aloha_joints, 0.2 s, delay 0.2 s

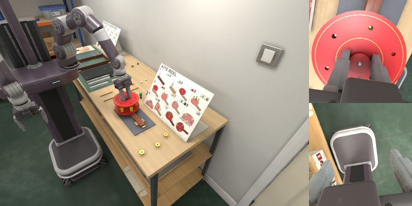R joints -17 16 34 117 0 14 17, 334 -104 100, 0 0 -100, 0 -100 0, 94. L joints 31 22 35 92 10 23 -33, 426 393 119, 17 3 -99, 13 -99 0, 35. Torso joints 725. Base. Camera 1203 44 755, -62 46 -64, 59 81 0
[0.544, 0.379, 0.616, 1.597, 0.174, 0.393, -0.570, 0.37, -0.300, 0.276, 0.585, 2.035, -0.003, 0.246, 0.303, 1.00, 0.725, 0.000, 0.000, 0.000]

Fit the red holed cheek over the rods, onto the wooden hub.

[0.543, 0.393, 0.624, 1.589, 0.179, 0.378, -0.575, 0.27, -0.300, 0.276, 0.585, 2.035, -0.003, 0.246, 0.302, 1.00, 0.725, 0.000, 0.000, 0.000]
